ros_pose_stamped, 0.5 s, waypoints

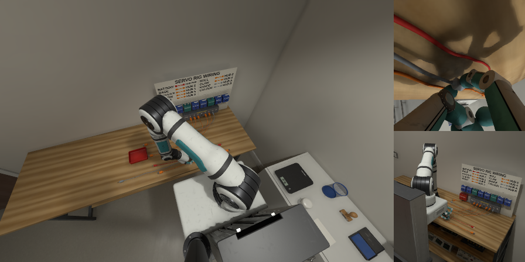R 394 61 23, 1 -65 -76, 1 -76 65, 38, tips 0 28 100, 13 -3 146, 16 22 108, -15 20 107, -11 -2 145. Camera 10 166 949, 53 -19 -83, -33 -95 0
pose: {position: {x: 0.3936, y: 0.0609, z: 0.0234}, orientation: {x: 0.937, y: 0.004, z: 0.002, w: 0.349}}
gripper: {position: 0.0378}
thumb: {thumb_x: 0.0000, thumb_y: 0.0282, thumb_z: 0.0997}
index: {index_x: 0.0126, index_y: -0.0026, index_z: 0.1460}
middle: {middle_x: 0.0161, middle_y: 0.0216, middle_z: 0.1079}
ring: {ring_x: -0.0153, ring_y: 0.0205, ring_z: 0.1072}
little: {little_x: -0.0108, little_y: -0.0020, little_z: 0.1445}

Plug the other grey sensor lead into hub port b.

pose: {position: {x: 0.3907, y: -0.0330, z: 0.0555}, orientation: {x: 0.937, y: 0.033, z: 0.012, w: 0.348}}
gripper: {position: 0.0380}
index: {index_x: 0.0031, index_y: -0.0015, index_z: 0.1406}
middle: {middle_x: 0.0161, middle_y: 0.0217, middle_z: 0.1079}
ring: {ring_x: -0.0154, ring_y: 0.0206, ring_z: 0.1074}
little: {little_x: -0.0026, little_y: -0.0010, little_z: 0.1396}
